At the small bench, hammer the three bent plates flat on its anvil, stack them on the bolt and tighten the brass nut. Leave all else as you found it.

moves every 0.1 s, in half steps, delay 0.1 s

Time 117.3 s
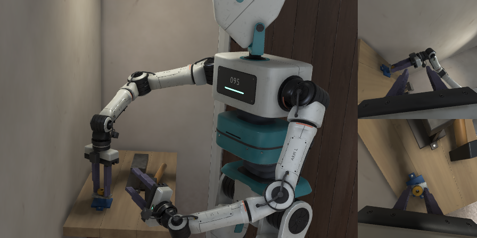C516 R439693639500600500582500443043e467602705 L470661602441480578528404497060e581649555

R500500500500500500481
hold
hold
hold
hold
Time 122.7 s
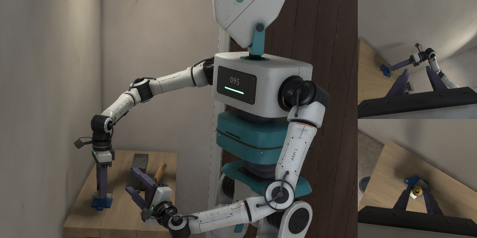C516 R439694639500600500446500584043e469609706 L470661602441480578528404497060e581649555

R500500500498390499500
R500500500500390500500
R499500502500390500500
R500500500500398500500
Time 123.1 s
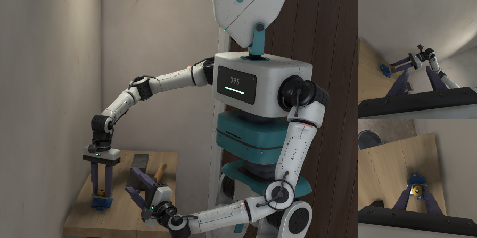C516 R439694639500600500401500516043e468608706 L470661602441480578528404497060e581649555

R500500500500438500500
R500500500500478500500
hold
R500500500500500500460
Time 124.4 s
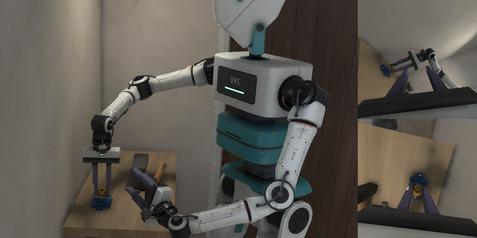C516 R439694639500600500401500511032e469608706 L470661602441480578528404497060e581649555

R498500499500604500500
R498500499500604500500
R498500499500604500500
R498500499500604500500e500502500
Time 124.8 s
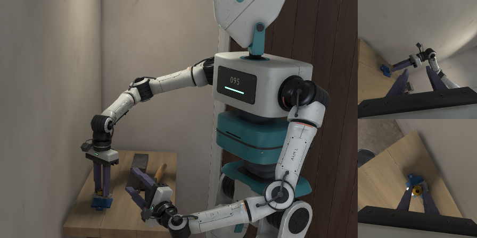C516 R439694640500600500438500578032e469610706 L470661602441480578528404497060e581649555

R498500499500604500500
R498500499500604500500
R498500499500604500500
R498500499500604500500
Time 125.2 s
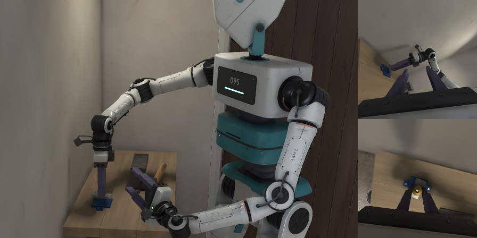C516 R439694640500600500511500599032e470611706 L470661602441480578528404497060e581650555

R498500499500604500500
R498500499500604500500
R498500499500598500500
R499500497500564500500
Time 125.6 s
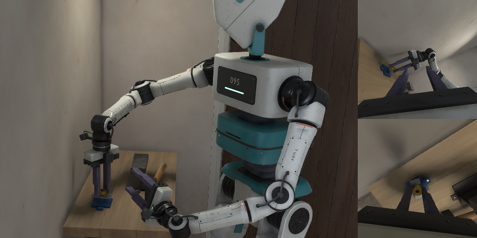C516 R439694640500600500576500565032e471613706 L470661602441480578528404497060e581650555

R501500498500528500500
hold
R499500497
R499500497498506499523
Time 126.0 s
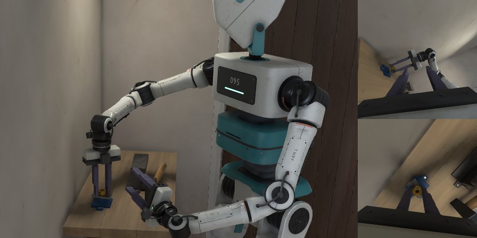C516 R439694640500600501586500550033e471614706 L470661602441480578528404497060e581650555

hold
hold
hold
hold
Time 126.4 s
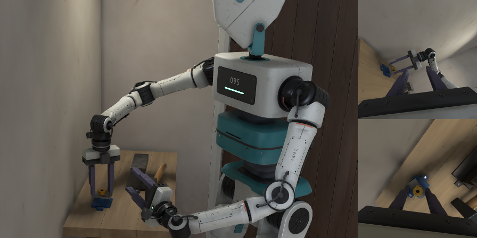C516 R439694639500600500587500549056e471614706 L470661602441480578528404497060e581650555

hold
R502494501499502502500
R506460502499500504500
R511424506498500508500
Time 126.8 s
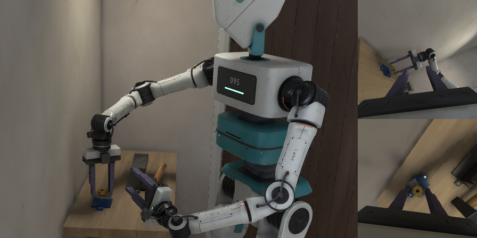C516 R439693639500600499588501548056e471614707 L470661602441480578528404497060e581650555

R525412514493500515500
R538418520489500520500
R546422525488500524500
R547430523489500522500
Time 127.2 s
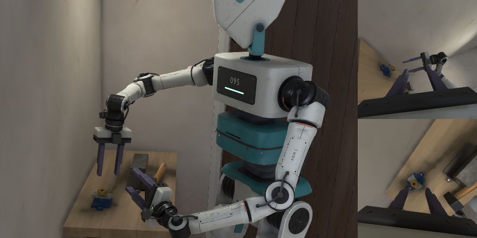C516 R445674643486599493587515547056e472607718 L470661602441480578528404497060e581650555

R529458514494500513500e512476540
R509488505
R500502500
hold
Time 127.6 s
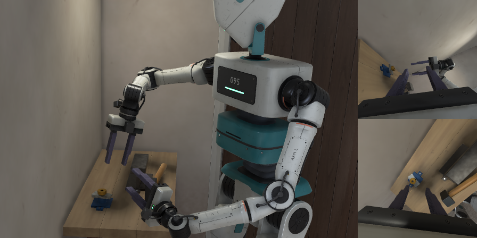C516 R451666645478597489585525546056e474602728 L470661602441480578528404497060e581649555

hold
hold
hold
hold
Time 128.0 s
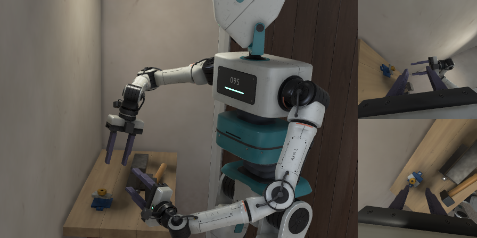C516 R451666645478597489585524547056e474602727 L470661602441480578528404497060e581649555

hold
hold
hold
hold
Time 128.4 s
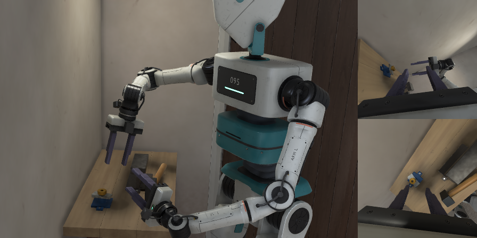C516 R451666645478597489585524547056e474602727 L470661602441480578528404497060e581649555

done
